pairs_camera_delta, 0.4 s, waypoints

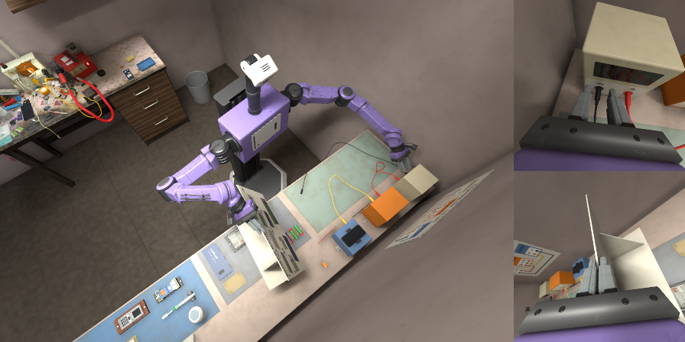R 16 227 970, 64 72 26, -76 56 33, 7. L 829 -16 1389, 49 82 29, -80 56 -22, 30. Base. Camera 1363, -5 -43 -90

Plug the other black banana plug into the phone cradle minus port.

R: position x=+0 y=-1 z=-1 rotation rx=+0.0 ry=+0.2 rz=-0.1 grip=-7 | L: position x=-64 y=-41 z=-49 rotation rx=+0.6 ry=+1.8 rz=+4.1 | base forward=+0 left=+0 turn_left=+0.0
